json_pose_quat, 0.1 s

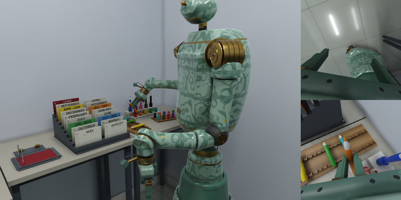R 323 -546 912, 66 1 -75, 20 -97 16, 15. L 355 247 775, 0 0 -100, 0 -100 0, 110. Base. Camera 474 1032 1321, -17 -96 -23, -98 18 -1
{"right": {"position": [0.323, -0.546, 0.912], "rotation": [0.042, 0.928, 0.123, 0.348], "gripper": 0.015}, "left": {"position": [0.355, 0.247, 0.775], "rotation": [0.000, 1.000, 0.000, 0.000], "gripper": 0.110}, "base": [0.000, 0.000, 0.000]}

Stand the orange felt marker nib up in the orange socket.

{"right": {"position": [0.293, -0.556, 0.916], "rotation": [0.034, 0.901, 0.094, 0.422], "gripper": 0.000}}
